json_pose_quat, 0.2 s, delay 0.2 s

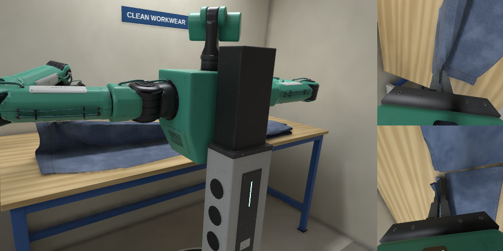R 460 -460 932, 29 0 -96, -96 -1 -29, 5. L 485 442 972, 29 0 -96, -96 -1 -29, 6. Base. Camera -679 604 1248, 79 -55 -25, -56 -83 5
{"right": {"position": [0.460, -0.460, 0.932], "rotation": [0.106, -0.702, 0.696, -0.104], "gripper": 0.005}, "left": {"position": [0.485, 0.442, 0.972], "rotation": [0.103, -0.704, 0.695, -0.102], "gripper": 0.006}, "base": [0.000, 0.000, 0.000]}

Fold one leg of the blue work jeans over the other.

{"right": {"position": [0.416, -0.462, 0.926], "rotation": [0.131, -0.701, 0.690, -0.128], "gripper": 0.000}, "left": {"position": [0.445, 0.442, 0.955], "rotation": [0.128, -0.700, 0.691, -0.126]}}
